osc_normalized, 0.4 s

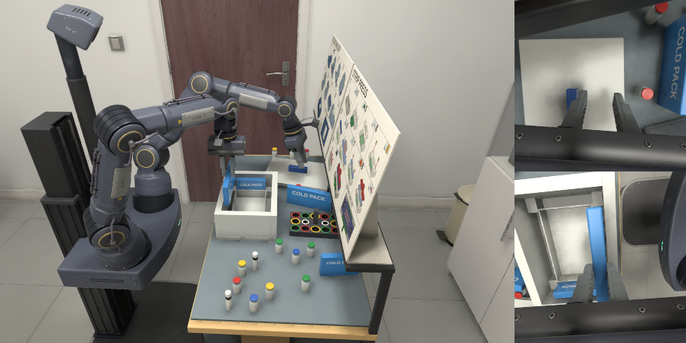R 391 -1 183, 0 0 -100, -100 -1 0, 17. L 640 204 105, 30 -10 -95, -32 -95 0, 34. Base. Camera 559 -954 774, -7 85 -52, 100 7 -2

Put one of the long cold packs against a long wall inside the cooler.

[-0.018, -0.005, -0.263, 0.000, 0.000, 0.000, 1.00, 0.000, 0.000, 0.000, 0.000, 0.000, 0.000, 0.38, 0.000, 0.000, 0.000]
